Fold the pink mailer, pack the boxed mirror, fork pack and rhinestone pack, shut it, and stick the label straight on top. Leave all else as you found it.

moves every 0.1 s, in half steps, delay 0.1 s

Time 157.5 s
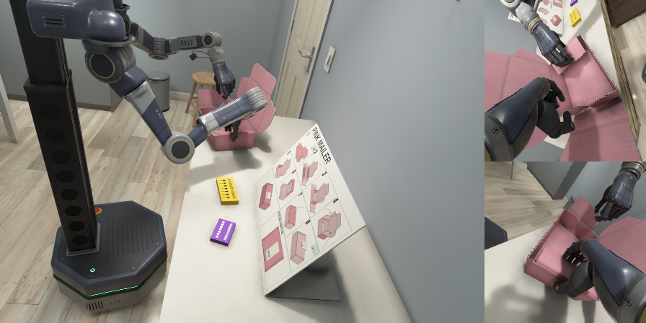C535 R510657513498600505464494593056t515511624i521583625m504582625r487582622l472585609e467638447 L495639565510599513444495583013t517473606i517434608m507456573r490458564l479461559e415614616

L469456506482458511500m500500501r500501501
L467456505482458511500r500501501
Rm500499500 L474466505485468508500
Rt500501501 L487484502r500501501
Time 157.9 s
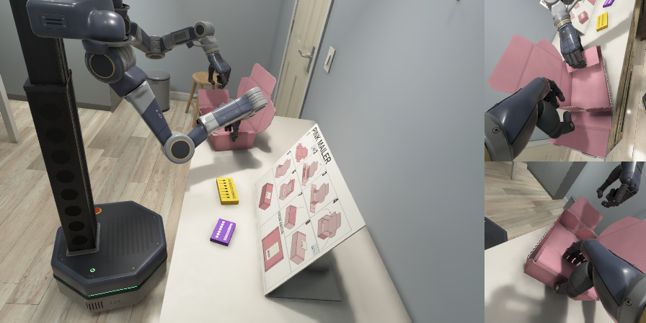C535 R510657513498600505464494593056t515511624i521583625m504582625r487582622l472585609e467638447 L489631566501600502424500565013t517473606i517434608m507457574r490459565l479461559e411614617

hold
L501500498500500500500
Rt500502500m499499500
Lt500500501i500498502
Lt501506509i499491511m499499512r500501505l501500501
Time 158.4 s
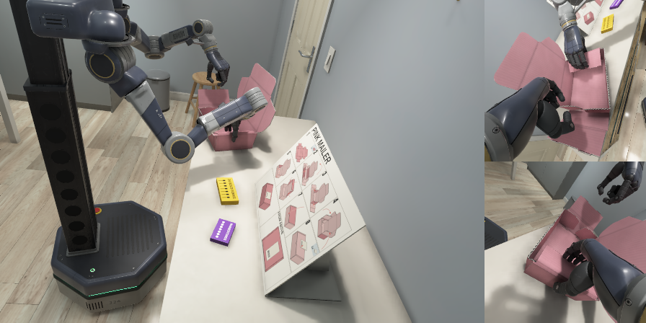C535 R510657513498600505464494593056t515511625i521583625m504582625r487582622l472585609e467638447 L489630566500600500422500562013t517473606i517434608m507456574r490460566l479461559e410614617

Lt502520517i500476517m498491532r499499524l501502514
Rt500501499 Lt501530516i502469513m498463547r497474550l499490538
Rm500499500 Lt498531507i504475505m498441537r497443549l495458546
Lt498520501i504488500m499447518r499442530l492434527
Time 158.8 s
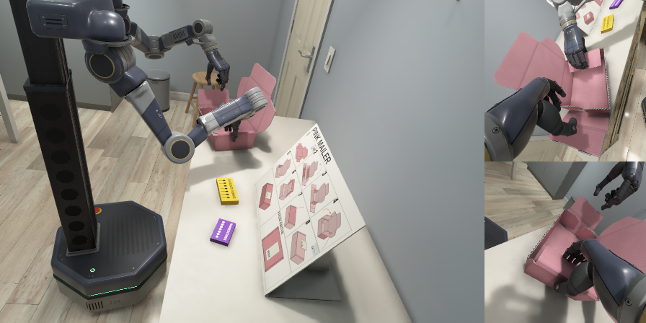C535 R510657513498600505464494593056t515511625i521583625m503582625r487582622l472585609e467638447 L488630566500600500422500562048t519491623i517410625m505447608r489459593l480463576e410614617

Lt497510499i503493499m500472503r500462506l492446505
Rm501499500 Lt498504499i501496499m500490499r500483498l498474494
Lr500490498l500492496
hold
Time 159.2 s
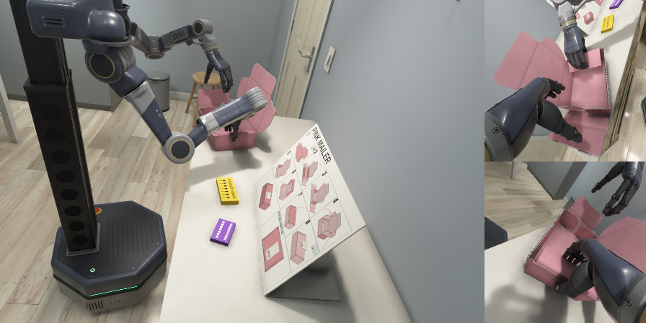C535 R510657513498600505464494593056t515511624i521583625m504582625r487582622l472585609e467638447 L489630566500600500422500562096t515512623i521394624m504396626r488400622l471399604e410614617

L499502498501490498500t500492501i500507501m500508500r500509500l501507503e498496501
L501506496502472499500t500483501i500512500m500512500r500512500l501509504
L504508495504460499500t500484501m500512500r500512500
L506510493504456499500t500487500i500506498m500512500r500511500l500506503
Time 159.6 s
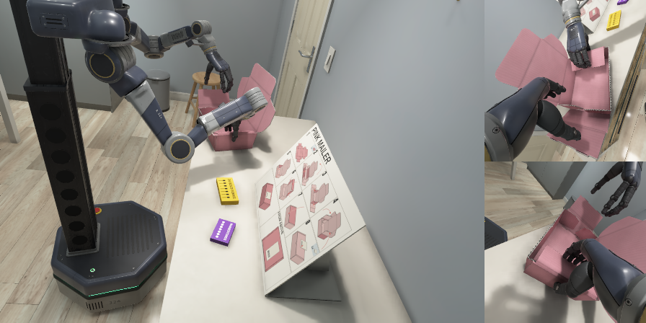C535 R510657513498600505464494593056t515511624i521583625m504582625r487582622l472585609e467638447 L489631566500600501414500551080t515500624i521407627m504403625r488405622l473404606e409614617

L506512493505456497500i500507499m500511500r500505500l500509503
L506512493505456497500t501487500i500505501m500504500r500505500l500507502
L506510495504456499500t500499500i500504500m500502500r500503500l500505501
Rt500501501m499500500 L504510495504456499500t500501500i500502500m500502500e530496490
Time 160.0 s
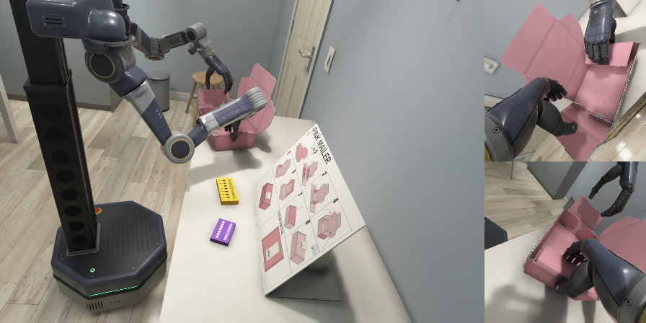C535 R510657513498600505464494593056t515511624i521583625m504582625r487582622l472585609e467638447 L491633565501600504403500523061t515490624i521413625m504414625r488412622l473412609e412616616

L504510493505456497500e533496487
L506510495505456497500e537498481
L504512495504456499500
Rm500499500 L504512495504456499500
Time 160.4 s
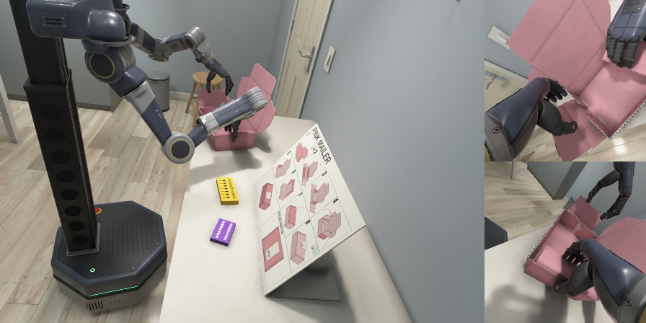C535 R510657513498600505464494593057t515511625i521583625m504583625r487583622l472585609e467638447 L492636565500600508401501489060t515490624i521415625m504416625r488415622l472413609e418615613

L503526497504464499500
Rt500501499 L503550497504478499500
Rm501499500 L503550497502490501500e497518489
L501524498e497506497
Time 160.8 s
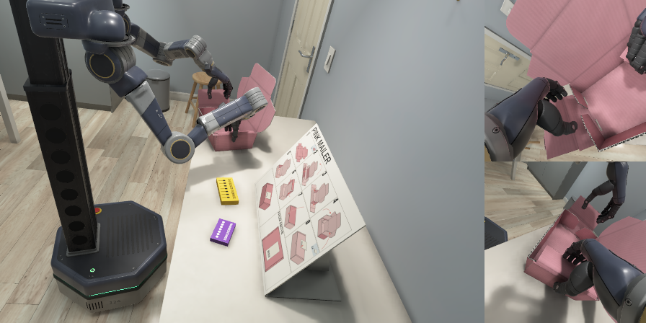C535 R510657513498600505464494593056t515512625i521583625m504583625r487583622l472585609e467638447 L493643564498599510407502464060t515490624i521415625m504416625r488415622l472413609e424618608

hold
L498500499
hold
L499504498500504500500
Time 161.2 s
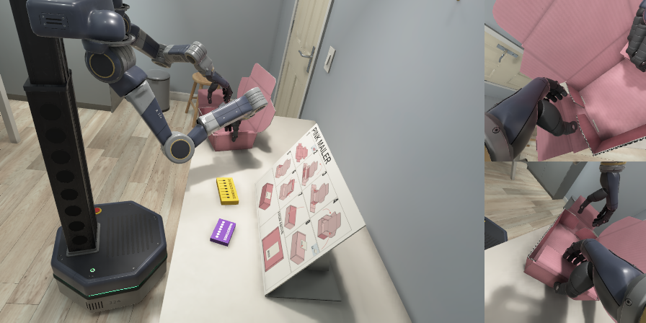C535 R510657513498600505464494593056t515511624i521583625m504583625r487582622l472585609e467638447 L493646564498599510407502463060t515490624i521415625m504416625r488415622l472413609e423619607

Rm500499500 L499512496500512500500
L499514498500514500500
L498508499
hold
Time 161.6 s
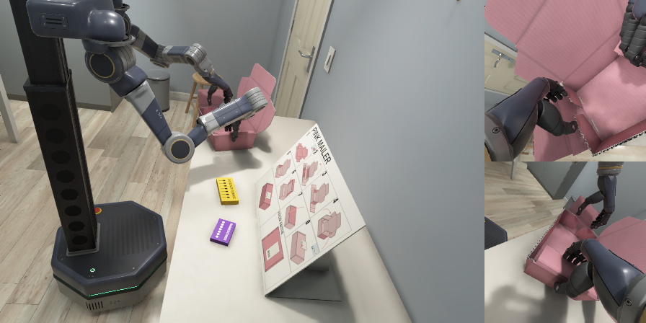C535 R510657513498600505464494593056t515511624i521583625m504583625r487582622l472585609e467638447 L494648563498599511405502470060t515490624i521415625m504416625r488415622l472413609e421620608

hold
hold
Rt500501501
hold
L496498499
Rm499499500
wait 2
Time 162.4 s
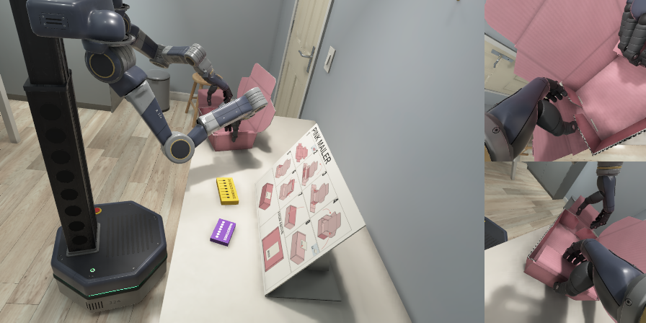C535 R510657513498600505464494593056t515511625i521583625m504583625r487582622l472585609e467638447 L493649563498599510405502470060t515490624i521415625m504416625r488415622l472413609e421620608

Rt500501499 L498506499
L498512499
L498514499
Rm501498500 L498512499
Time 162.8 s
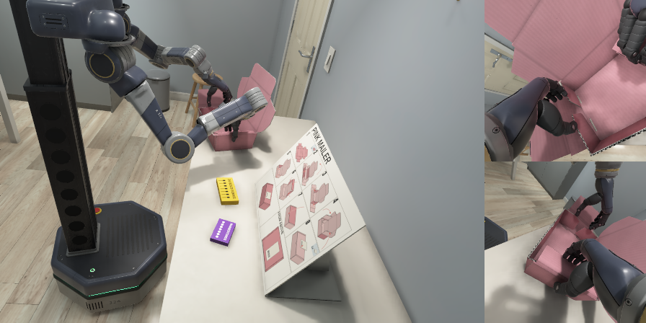C535 R510657513498600505464494593056t515512624i521583625m503583625r487582622l472585609e467638447 L493650563498599510405502470060t515490624i521415625m504416625r488415622l472413609e420621608

R498500499 L498514499
L498516499t502503501
L496518499t502504501i501500500
L496520499t502506500
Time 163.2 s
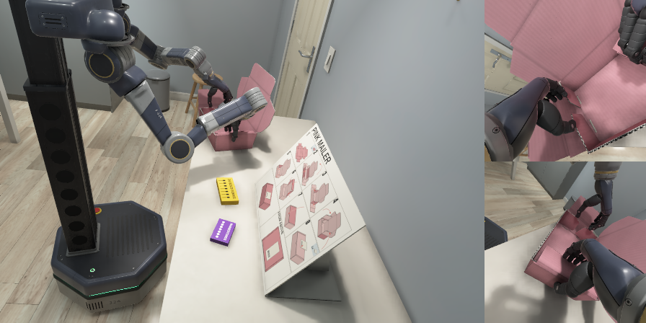C535 R510657513498600505464494593056t515512624i521583625m504582625r487582622l472585609e467638447 L494651563499599511405502470054t514485624i520418625m504416625r488415622l472413609e420622608

Rt500500501 L496520499t503508500
Rm500500499 Lt503510500i501496501
Lt503511501i501495501
Lt503512501i501493501
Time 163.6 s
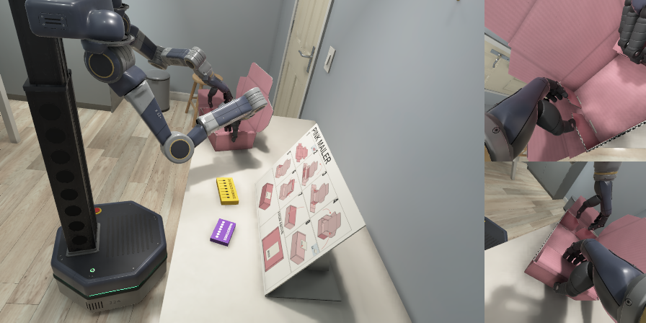C535 R510657513498600505464494593056t515511625i521583625m504582625r487583622l472585609e467638447 L494651563499599511405503470053t514486624i521420625m504416625r488415622l472413609e419622608

Rt500500499 Lt503512501
Lt503513500i500491500
Rm500499501
L494522500t503512499i500490500
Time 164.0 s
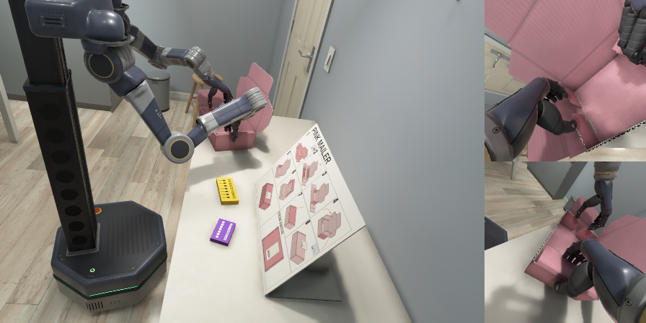C535 R510657513498600505464494593057t515511624i521583625m504582624r487582622l472585609e467638447 L494651563499599510405503470056t515489625i521419625m504416625r488415622l472413609e420622608

L494526500t503511499i501490500
Lt503511500i501490500
L496526501i501489500
Li501489500
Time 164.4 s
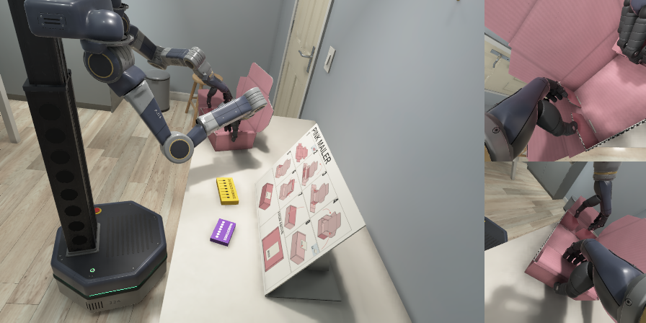C535 R510657513498600505464494593056t515511624i521583625m504582625r487582622l472585609e467637447 L494651563500599510405503470059t515491624i521418625m504416625r488415622l472413609e419622608

Lt502510500i501488500
hold
Li502487500
Lt503509500
L495530503i502486500e491504502
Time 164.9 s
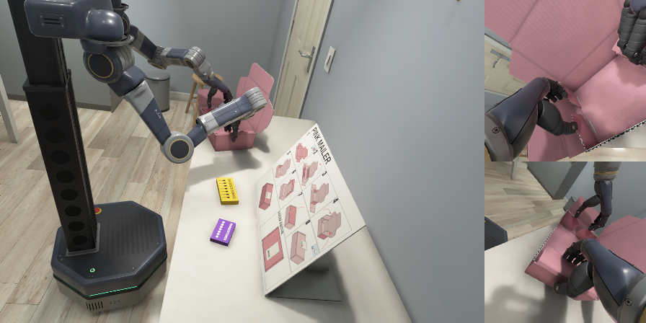C535 R510657513498600505464494593056t515511624i521583625m504582625r487582622l472585609e467637447 L494651563500599510405503470060t515491625i521418625m504416625r488415622l472413609e419622608

L495532503e491504502
hold
L495534503t503509499i501486499
Li501485499
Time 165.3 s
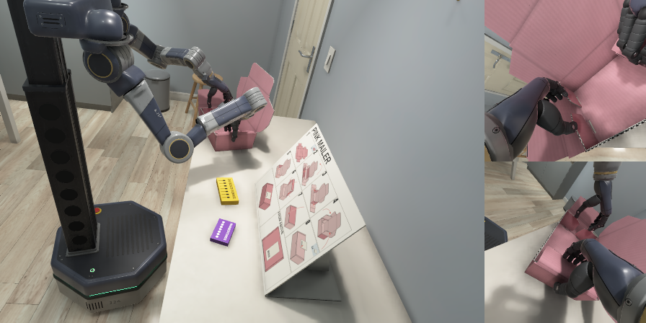C535 R510657513498600506464494593056t515511624i521583625m504582625r487582622l472585609e467637447 L494651563500599510405503470059t515491625i522417626m504416625r488415622l472413609e419621608

Rm499500500
Li500485499
hold
Lt504509500i500484499
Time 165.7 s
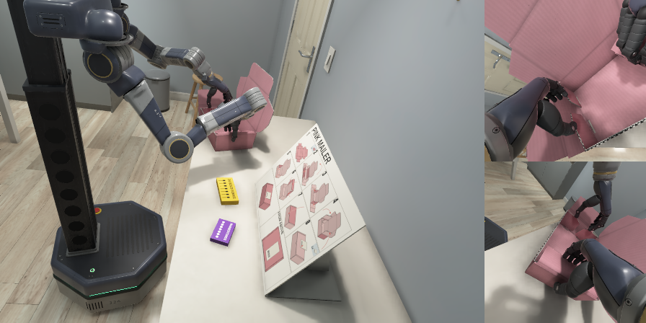C535 R509657512498600505464494593057t515511624i521583625m503582625r487582622l472585609e467637447 L494651562500599510405504470059t514491624i521417625m504416625r488415622l472413609e419621608

L496534505i501484499
Rm501500499 L496538505
Lt505509500
Lt505508500
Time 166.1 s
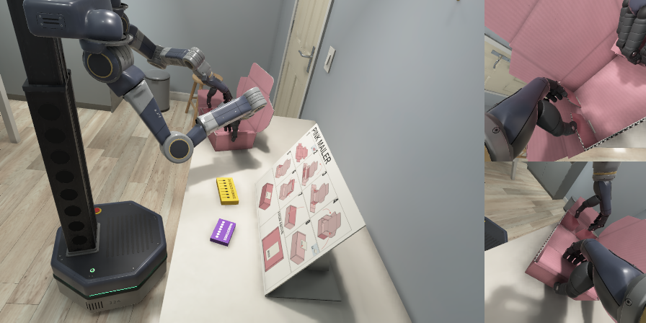C535 R509657512498600506464494593057t515511624i521583625m504583625r487582622l472585609e467637447 L494651562501599511405504470059t514490624i520417625m504416625r488415622l472413609e419622608

Rm501499500 Li502483499
Lt505509501
Rm500499501 Lt505509501
Li502482499
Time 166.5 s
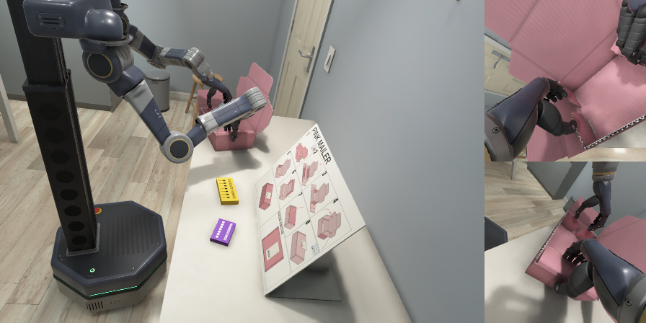C535 R509657512498600506464494593057t515511624i521583625m505583625r487582622l472585609e467637447 L494651563501599511405504470056t516487624i521417625m504416625r488415622l472413609e419622608

hold
Lt503511500i502481499
L496534505t503512500
L496526505
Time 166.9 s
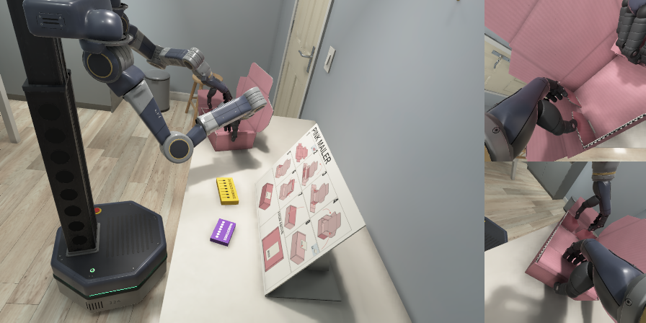C535 R509657512498600506464494593057t515511624i521583625m504582625r487582622l472585609e467637447 L493651562502599511405505470056t516487624i521417625m504416625r488415622l472413609e419622608

L498518506t503513500i502481499
L499514504t502513500
L499514504i501485498
Lt500493500i499498499m500502500
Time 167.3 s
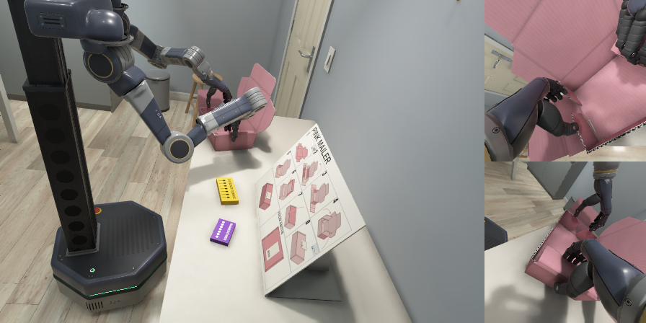C535 R510657513498600505464494593057t515511624i521583625m504582625r487582622l472585609e467637447 L493650562500599510405503470067t516494624i523409626m504416625r488415622l472413609e419621608

L499516504t500474498i498515500m500506499
Lt503458492i498528500m500510498
Rm499499500 L496506501t503456488i499526498m500510498
Lt501480494m500504499
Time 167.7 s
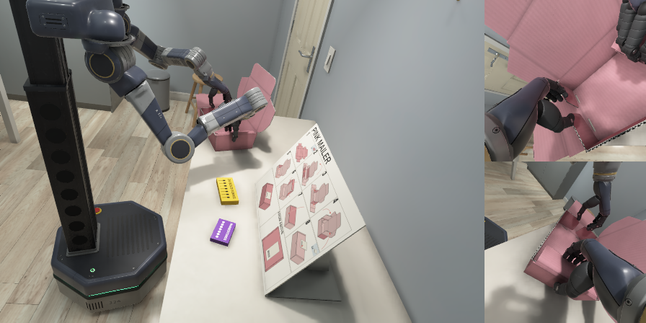C535 R510657513498600505464494593057t515511624i521583625m504583625r487582622l472585609e467638447 L493652563497599510405501470027t517466621i521424625m504423624r488415622l472413609e420622608

Lt498532506i500488501m500491502
Lt497539509m500489502
Rm500499500
R499500498t500506500i500495500r500495500l500495500
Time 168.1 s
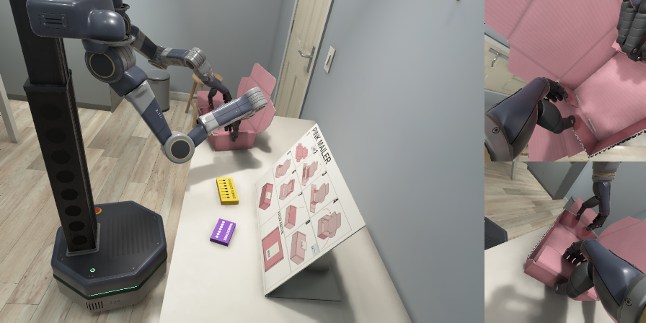C535 R510657513498600505464494593057t515511624i521583625m503582625r487582622l472585609e467638447 L493652563498599510405501470052t515484624i521418626m504417625r488415622l472413609e419622608

R496498491
R496496486498502499500t500501500i500495500
R495498494491502495500t501504500i500499500m501497499r500497500l500498500
R495502503479500492500t501506500i500498500
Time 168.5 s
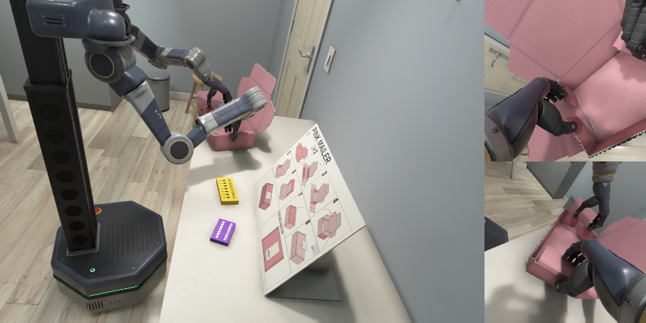C535 R510656511499600503465497593051t515514624i521579625m504582625r487577622l472579609e467638446 L493652563498599510405502470059t515490624i521416626m504416625r488415622l472413609e419622608

R496506505472500490500t501507500i500497500m500497500r500497500l500497500
R496506505474500490500t501508499i500496500m500497500
R497504503483500493500t501509499i500495500m500496500r500498500l500497500
Rt501511499i500494500m500496500r500498500 Lt500501500
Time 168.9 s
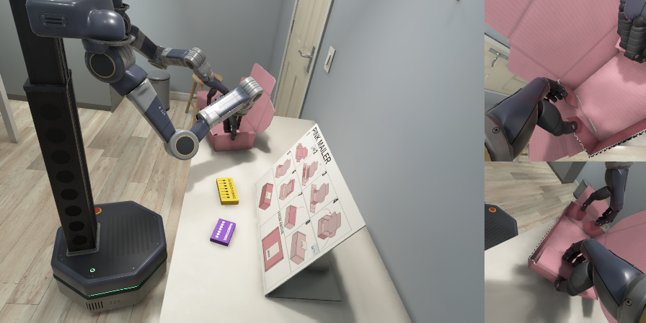C535 R509657512505599486465514592048t515516624i521578625m504580625r487575622l472577609e470635448 L493652563498599510405502470059t515490624i521416626m504416625r488415622l472413609e419622608

Rt501512499m500495500
Rt501514498i500493499l500499500
R499506496496500499500t501515497i500492499m500494499r500498500l500498500
R501514488488500497500t501517497i500491499m500493499
R505522483481500493500t501517497i500490499
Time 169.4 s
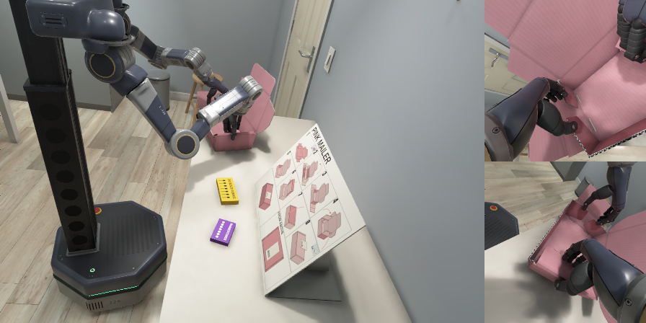C535 R509657511506599485465517592046t515517624i521578625m504580625r487573622l472574609e470635448 L493652563498599510405502470060t516491624i521416626m504416625r488415622l472413609e419622608

R506526481479500492500t501518497 Lt499500500
R506530481481502494500t501519496i500489498m500492499
R505532483482502497500t501520496i500488499
R505534483482500497500
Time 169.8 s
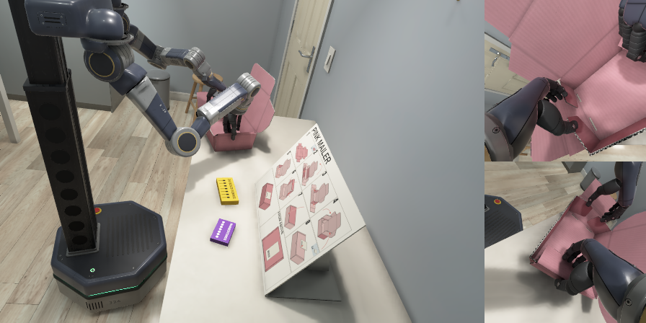C535 R510657511510597478465524591046t515518625i521578625m504580625r487572622l472574609e471634449 L493652564499599510405502469059t517490624i521416626m504416625r488415622l472413609e419622608

R505534483t501522495i500487499m500491500 Lt497502500
Rt501523494i500486498m500491499
Rt501525493
Rt502526493i499485498m500490499
Lt497502500
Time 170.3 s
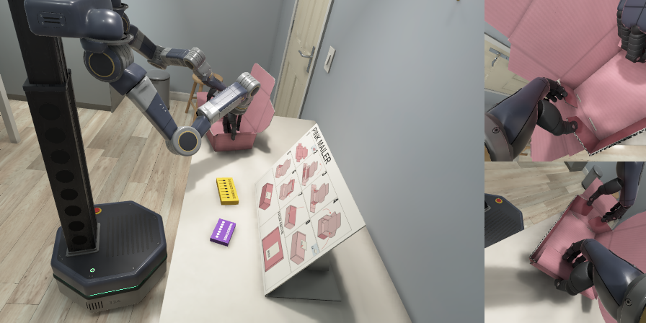C535 R510657511510597477465525590046t516518625i521578624m504580624r487572621l472574609e472634449 L493652563498599510405502469059t516490625i521416626m504416625r488415622l472413609e419622608

R506534481488502499500t502528492i499484498
R506534481494502500500
R506530479501502502500t502530491i500483498m500489499
R506528479505502506500 Lt498502499
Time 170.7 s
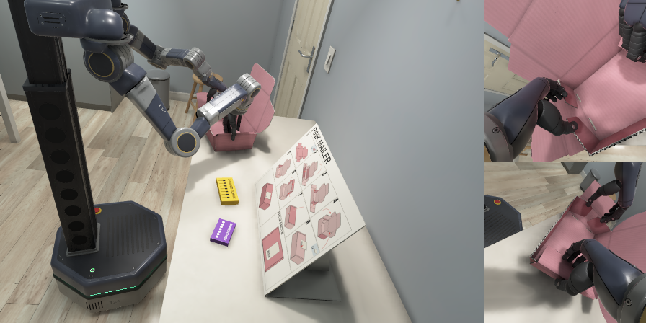C535 R510657510509598483464519591045t515520624i521579625m504581625r487573622l472574609e470635448 L493652563498599510405502469060t515491625i521416626m504416625r488415622l472413609e419622608

R506526481505502506500t503530491i500480497m500487498
R504526485503502505500t502526492i500481497m500487498r501495499
R504524487t502520495i500484498m500488498r500496499
Rt501513498i500487499m500490499r500497499
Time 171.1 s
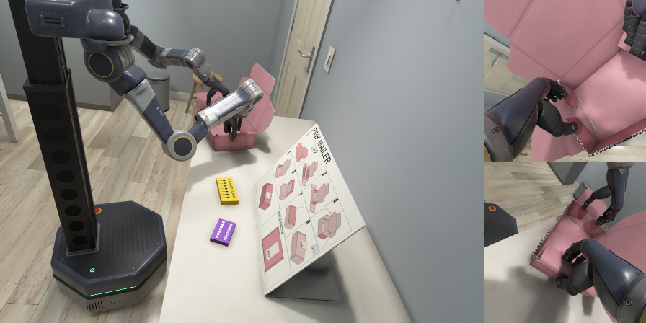C535 R510658510505599490464511593043t515523623i521579625m504582625r487575622l472574609e469636447 L493652563498599510405502469060t515491624i521416626m504416625r488415622l472413609e419622608

Rt500507499i500490499m500492499r500498500
Rt500502500i500493500m500493500r500499500
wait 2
L501488498t500495501i500504500m500505500r500505500l500505500
L501476498t500494501
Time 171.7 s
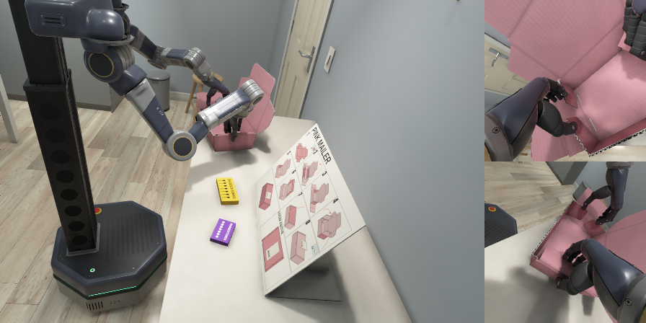C535 R510657510505599490464511593044t515521624i521579625m504582625r487575622l472574609e469636447 L493652563498599510405502469060t515491624i521416626m504416625r488415622l472414609e419622608

L501466496m500505500r500505500l500504500
L501458496t500496500i500505500m500504500r500505500l500504500
L501450496t500500499i500501500m500501500l500503500e521474506
L501450496t501489498i500507499m500503499e523470507
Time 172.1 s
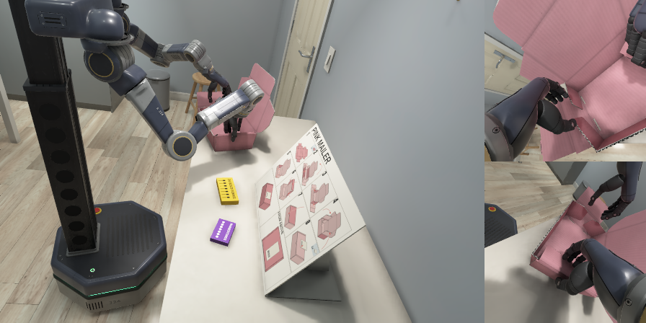C535 R510658510505599490464511593044t515521624i521579625m504581625r487574622l472574609e469636447 L493644563499599510405502469048t515485625i521421626m504422625r488422622l472420609e422619608

L501468496t500498500i500502500m500501500
Lt501490499i500507499m500503500
Lt500504501i500499500m500500501
hold
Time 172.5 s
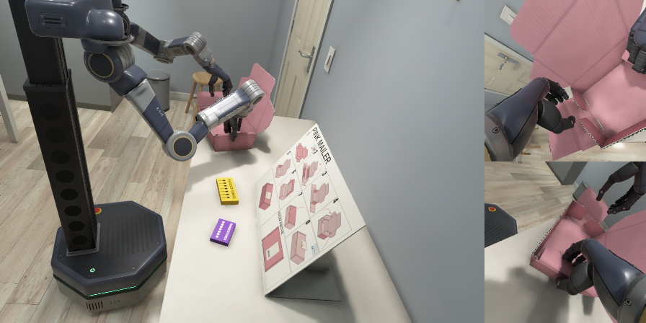C535 R510658510505599490464511593044t515521624i521579625m504581625r487574622l472574609e469636447 L493638563498599510405502470037t515478624i521427625m504424625r488423622l472421609e425615609

Lm500499500
hold
L503500497
L504502495
L504500495
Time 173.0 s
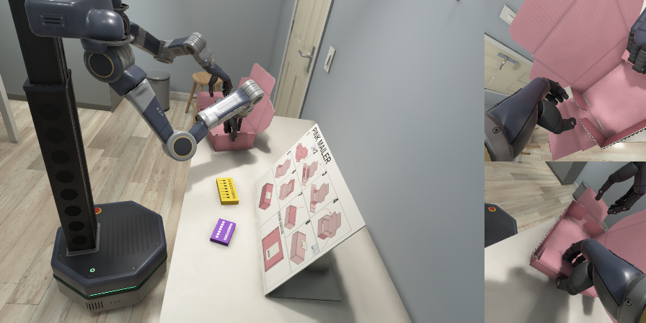C535 R510658510505599490464511593044t515521624i521579625m504581625r487574622l472574609e469636447 L493638563498599510405502469044t515483625i521424625m504424625r488423622l472421609e425615609

hold
hold
hold
L486500454497518489500
L473498413494534477500
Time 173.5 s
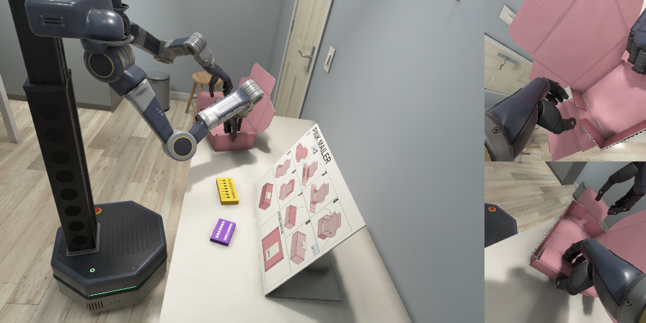C535 R510658510505599490464511593044t515521624i521579625m504581625r487574622l472574609e469636447 L493638562500599510404503471044t515483625i521424625m504423625r488423622l472421609e424616608

L467496399493538475500e483526495
L469498397493538475500e488522490
L476506397493528475500e497528480
L483516399491516474500e506536464
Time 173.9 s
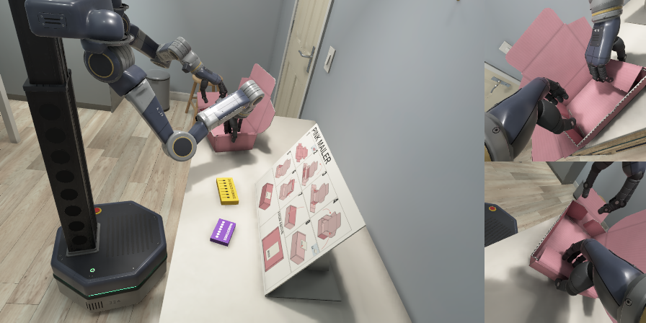C535 R510658509505599489464512593045t515519624i521578625m504580625r487574622l472574609e469636447 L487638540521598502402521498044t515483625i521424625m504423625r488423622l472421609e423622605

L499528402489496474500e520548439
L511536403487480473500e529554415
L516540403486472471500e531550401
L517540407487472471500e527540400
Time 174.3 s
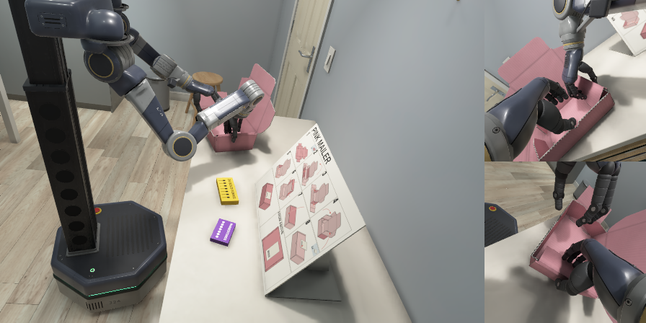C535 R510658509505599489464512593045t515519624i521578625m504580625r487574622l472574609e469636447 L488643521538593496408537493044t515483625i521424625m504423625r488423622l472421609e427630594

L517540420492482483500e522524417
L518536439e519510443
L511522468e512502472
L505506491
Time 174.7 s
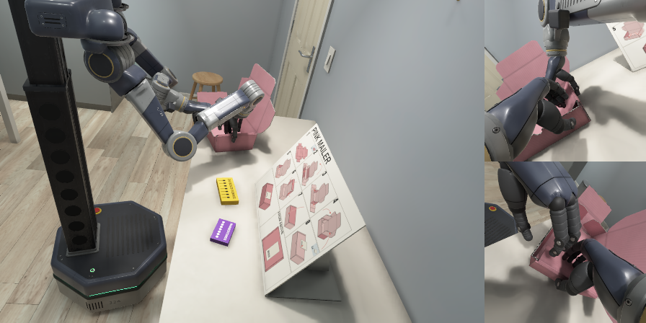C535 R510658509505599489464512593045t515519624i521578625m504580625r487574622l472574609e469636447 L492652502550587497415548478044t515483625i521424625m504423625r488423622l472421609e433636574

hold
hold
hold
hold
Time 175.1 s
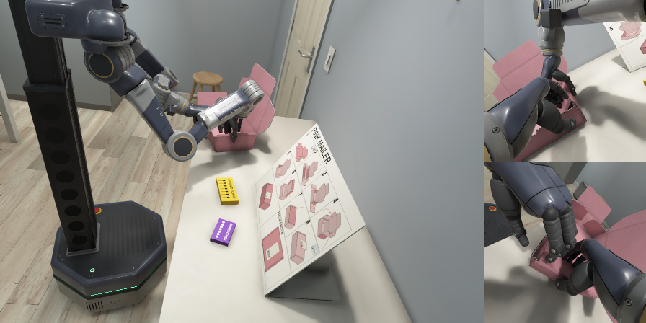C535 R510658509505599489464512593045t515519624i521578625m504580625r487574622l472574609e469636447 L492652502550587497415548478044t515483625i521424625m504423625r488423622l472421609e433636574

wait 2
L498500499
hold
L500500500
hold
R498512499498502501500t500504500i500496500m500496500l501501500 L501502498
R490500512505502504500t500499500i499500500m500499500r500504500l500505500 L501508498
